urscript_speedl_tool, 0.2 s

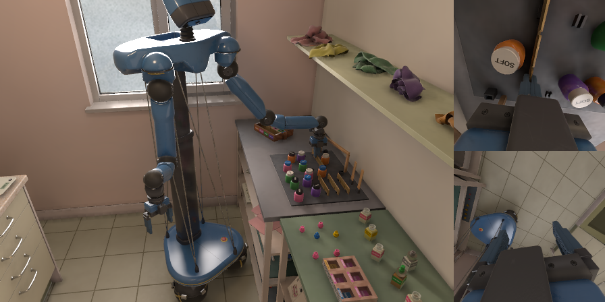R -304 966 1059, 0 100 -7, -70 -5 -71, 94. L 531 1046 1749, 0 100 0, -99 0 -10, 3. Base. Camera 1947, -1 50 87, 100 2 0

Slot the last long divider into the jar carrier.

speedl(in_tool([0.000, 0.000, 0.000, 0.00, 0.00, 0.00]), a=5) # right
rq_move(0) # right
speedl(in_tool([-0.003, 0.001, -0.075, 0.00, 0.00, 0.00]), a=5) # left
rq_move(255) # left
set_base([0.000, 0.000, 0.00])
